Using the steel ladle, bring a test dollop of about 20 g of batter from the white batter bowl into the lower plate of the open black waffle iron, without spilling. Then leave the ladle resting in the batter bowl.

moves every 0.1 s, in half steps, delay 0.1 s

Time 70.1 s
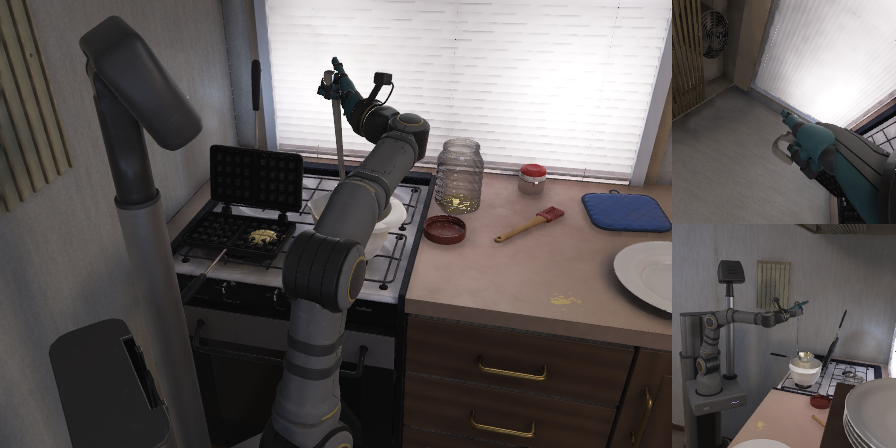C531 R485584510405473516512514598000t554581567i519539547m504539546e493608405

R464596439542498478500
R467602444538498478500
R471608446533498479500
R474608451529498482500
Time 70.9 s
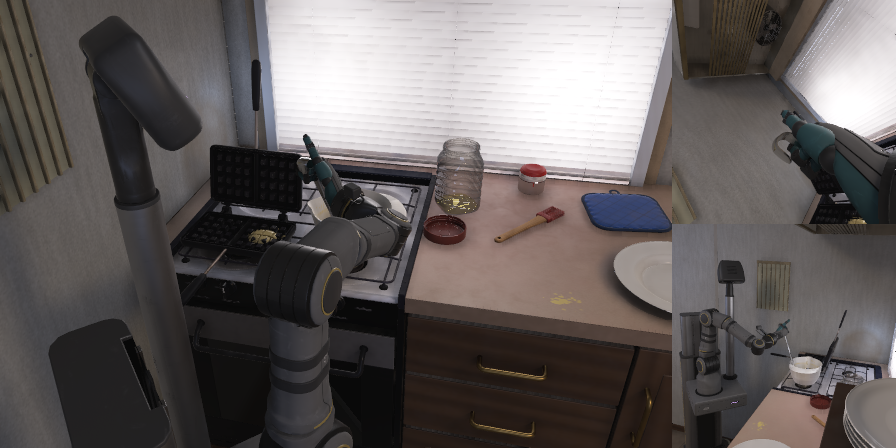C531 R474618492401489508510472595000t553581567i519539547m504538545e487606397

R499522494503498497500
hold
hold
hold
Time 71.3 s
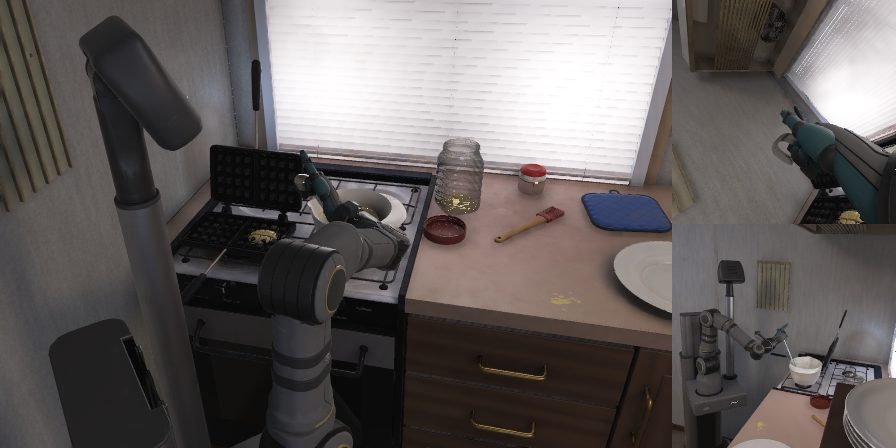C531 R473623491401492506509469595000t554581567i519539547m504538546e488607398

hold
hold
R500500498
R500506498
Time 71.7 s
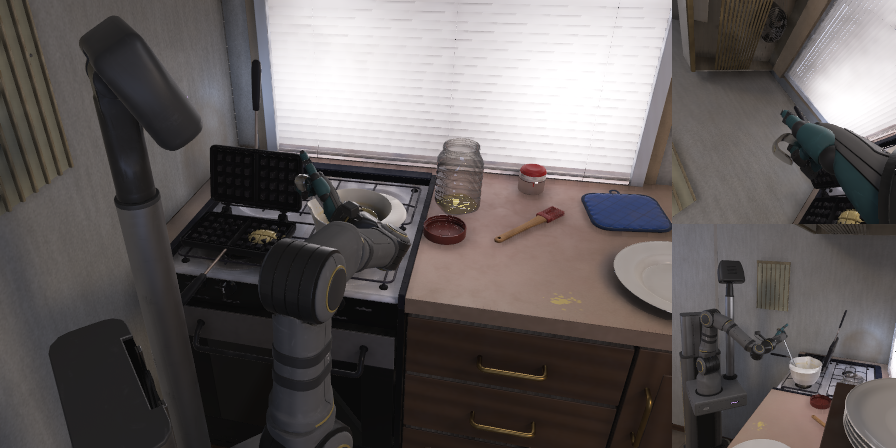C531 R473623491401492506508469595000t554581567i519539547m504538546e488607398

R500510498
R502514498
R502514498
R502514498
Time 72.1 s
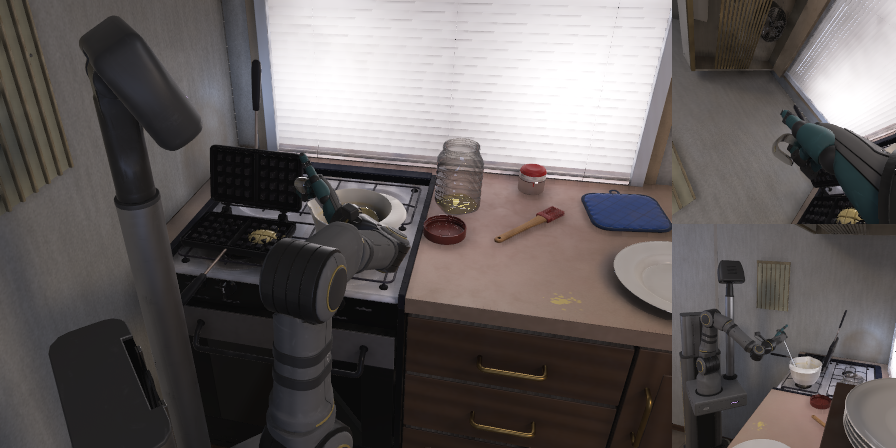C531 R473625490401492506508469595000t554581567i519539547m504539546e488607399

R502514498
R502514498
R502514498
hold
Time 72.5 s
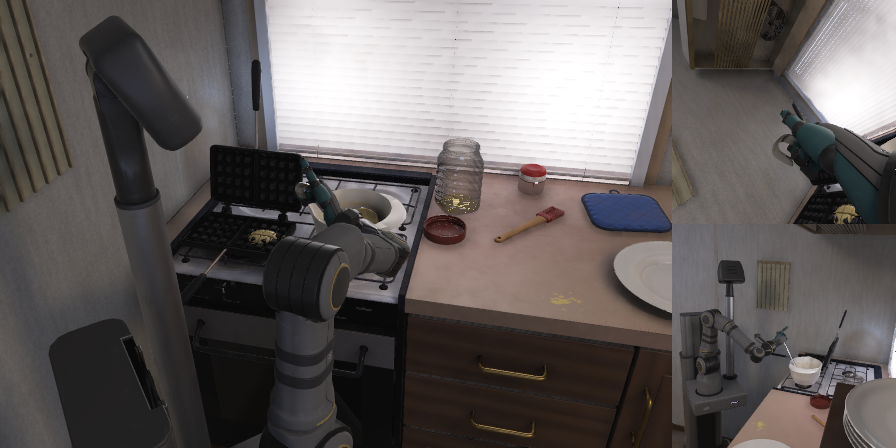C531 R473627490401492506508468595000t554581567i519539547m504539546e489607400

hold
hold
hold
hold
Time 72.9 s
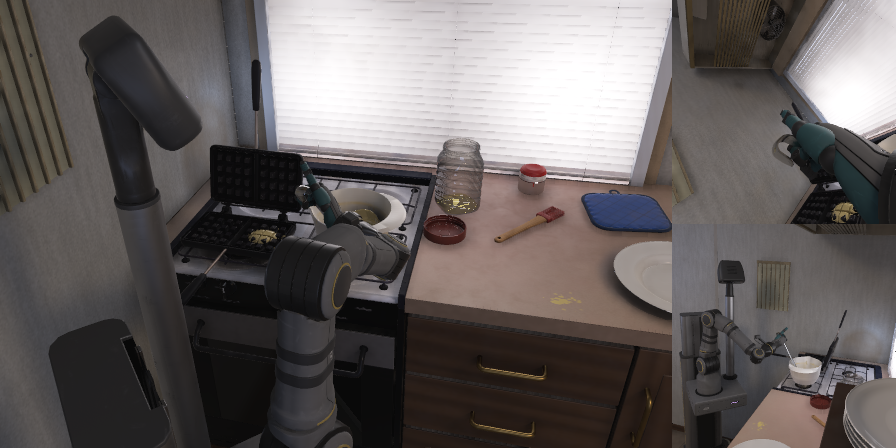C531 R473629490400492506508468594000t554581567i519539547m504539546e490607400

hold
hold
hold
hold
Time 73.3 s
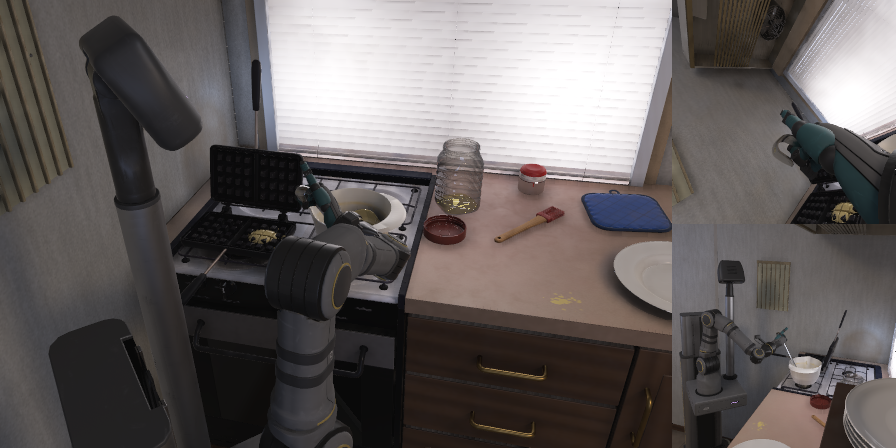C531 R473629490400492506508468594000t554581567i519539547m504539546e490607400

hold
hold
hold
hold
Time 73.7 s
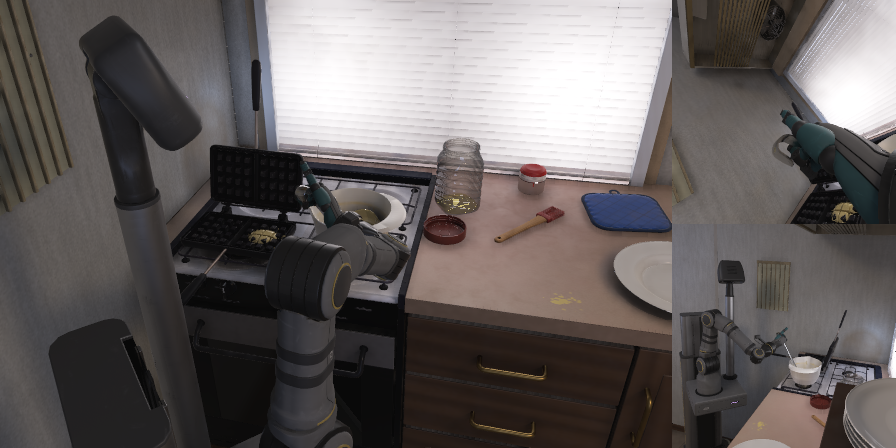C531 R473629490400492506508468594000t554581567i519539547m504539546e490607400

Ri501502496m500502496
Ri500499505m500498505
Ri499504525m500503527
Ri500526541m500525546
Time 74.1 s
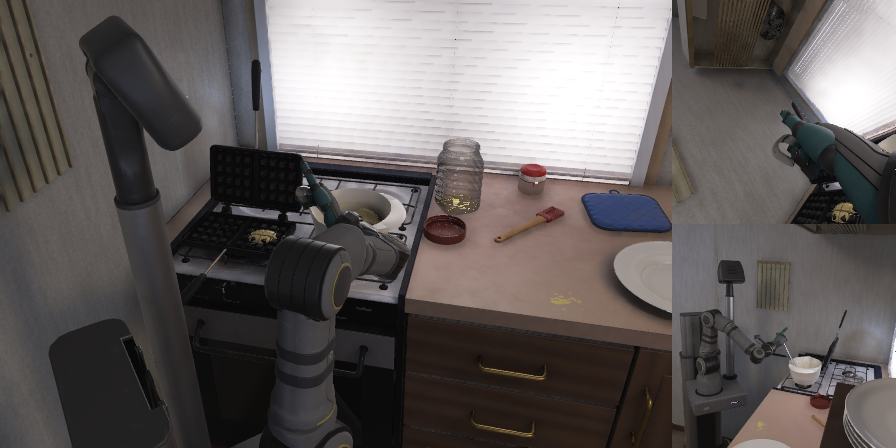C531 R473629490400492506508468594000t554581567i519538546m504538545e490607400

Ri501530535m500534541
Ri501525518m500532523
Ri500513504
Rm500506501
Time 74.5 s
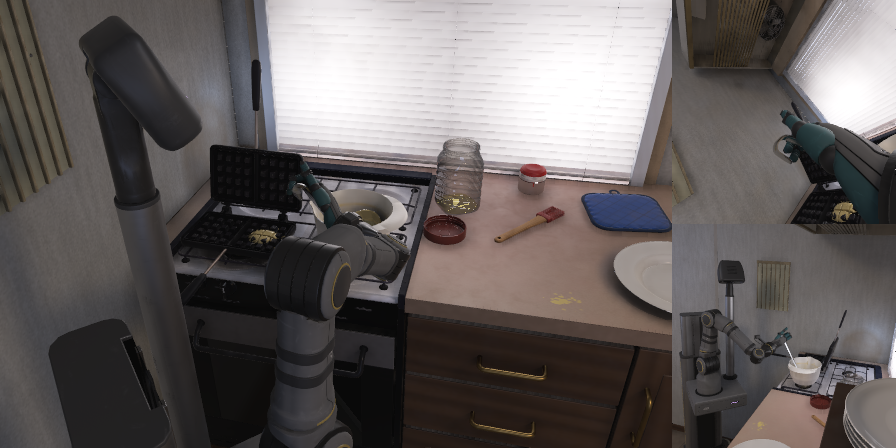C531 R473629490401492506508469595000t554581567i519563587m504565592e490607400

hold
hold
hold
hold
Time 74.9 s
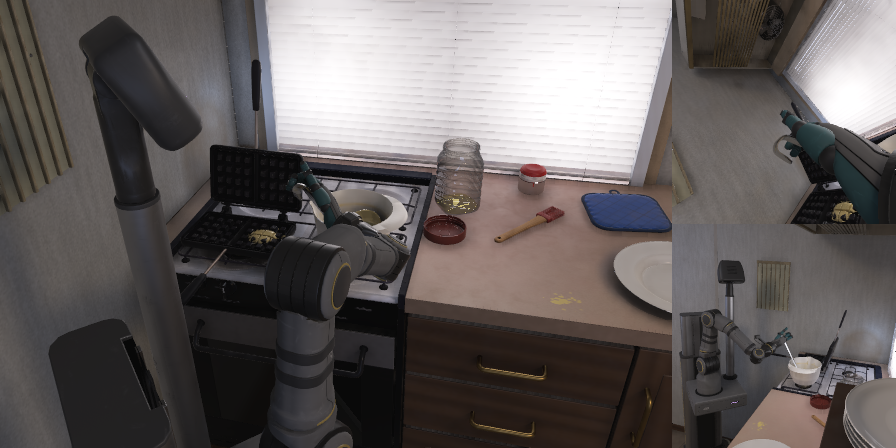C531 R473629490401492506509469595000t554581567i519567588m504571593e490607400

hold
hold
hold
R502496498
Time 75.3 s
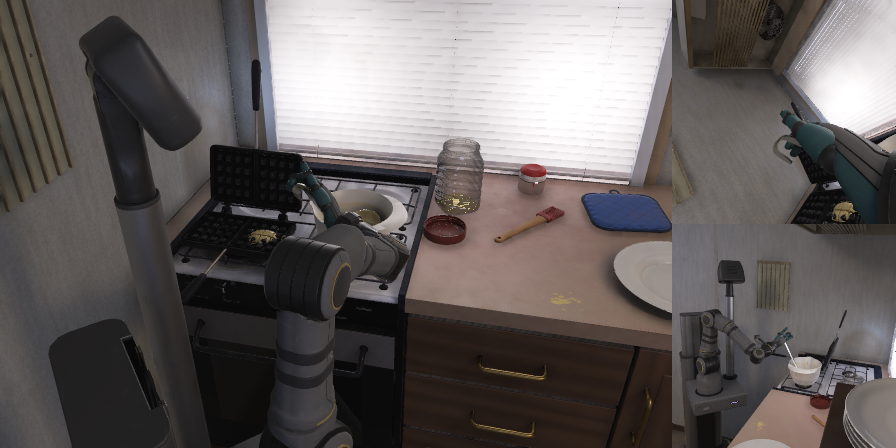C531 R473629490401492506509469595000t554581567i519568588m504571593e490607400

R503490497
R507474495
R510458492
R514446491
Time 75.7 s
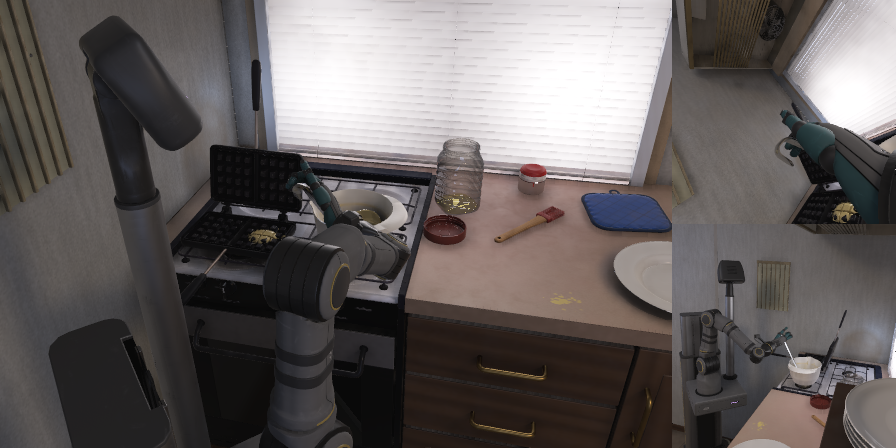C531 R473627490401492506509469595000t554581567i519568588m504571593e489607400

R517438489
R519434490
R521428488
R529422482
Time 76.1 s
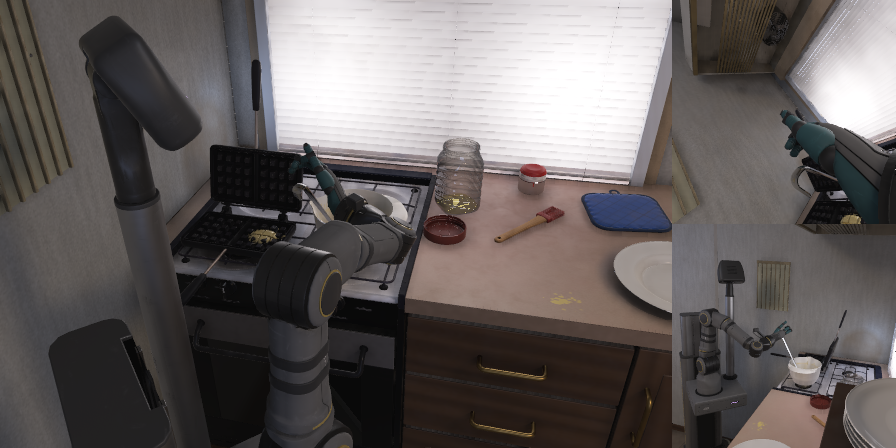C531 R475618489401492506509469595000t554581567i519568588m504571593e486606396

R536416477
R543414473
R543418475
R533438479
